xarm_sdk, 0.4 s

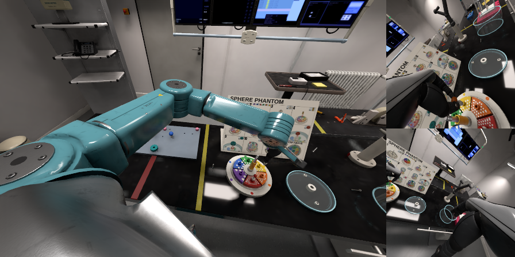R 341 -357 426, 0 0 -100, 100 0 0, 96, tips 15 -12 123, 21 106 124, 4 106 125. L 503 14 154, -3 3 -100, -98 21 4, 3, tips 15 -34 124, 16 -59 125, 7 -44 64. Base. Head 39 42. Camera 93 52 571, 58 47 -67, 63 -77 0
right.set_servo_cartesian([340.6, -357.0, 426.2, -179.9, 0.0, 90.0])
right.set_gripper_position(850)
right.move_thumb(15.0, -12.0, 123.1)
right.move_index(21.2, 105.6, 124.3)
right.move_middle(4.0, 106.3, 125.3)
left.set_servo_cartesian([503.2, 13.5, 154.1, 178.0, 1.1, -102.1])
left.set_gripper_position(28)
left.move_thumb(15.4, -33.7, 124.1)
left.move_index(15.7, -59.1, 125.3)
left.move_middle(6.6, -44.5, 63.5)
base.move(0.0, 0.0, 0.0)
head.move(39.4, 41.9)

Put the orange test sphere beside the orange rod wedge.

right.set_servo_cartesian([340.6, -356.2, 426.7, -180.0, 0.0, 90.0])
left.set_servo_cartesian([492.2, -1.6, 113.3, 178.3, 0.9, -101.4])
left.set_gripper_position(0)
left.move_thumb(16.2, -41.0, 122.1)
left.move_index(16.8, -52.3, 123.1)
left.move_middle(6.6, -44.4, 63.3)
base.move(0.0, 0.1, 0.0)
